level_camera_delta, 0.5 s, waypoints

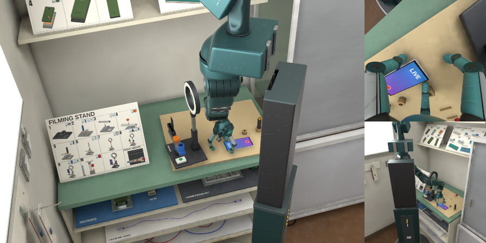R 105 1347 1433, 0 100 0, -67 0 74, 87, tips 0 -52 153, 45 26 153, -45 26 153. Base. Camera 1375, -4 64 77, 100 7 0

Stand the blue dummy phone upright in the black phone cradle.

R500502501500500500481t500511500i490494500m510494500 B500500500
